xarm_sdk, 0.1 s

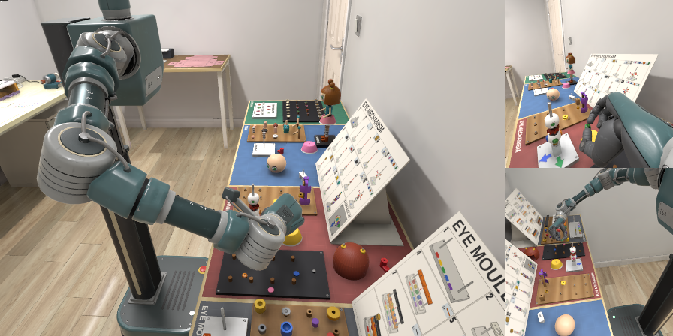R 461 -272 121, -24 66 -71, 73 61 32, 3, tips 18 33 107, 19 57 109, 7 44 67, -10 41 59, -21 41 54. Base. Camera 473 -872 615, -8 85 -52, 100 8 -4
arm.set_servo_cartesian([460.5, -271.6, 121.0, 155.5, -38.6, 145.7])
arm.set_gripper_position(23)
arm.move_thumb(17.9, 33.2, 106.9)
arm.move_index(18.7, 57.1, 108.6)
arm.move_middle(6.5, 44.5, 67.1)
arm.move_ring(-9.6, 40.8, 59.3)
arm.move_little(-21.3, 40.5, 53.7)
base.move(0.0, 0.0, 0.0)

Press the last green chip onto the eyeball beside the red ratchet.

arm.set_servo_cartesian([446.6, -258.9, 121.7, 153.8, -46.7, 140.9])
arm.set_gripper_position(0)
arm.move_thumb(18.3, 37.1, 105.4)
arm.move_index(19.3, 53.8, 106.6)
arm.move_middle(6.5, 44.5, 67.0)
arm.move_ring(-9.8, 40.6, 59.9)
arm.move_little(-21.1, 40.0, 54.2)
base.move(0.0, 0.1, 0.0)
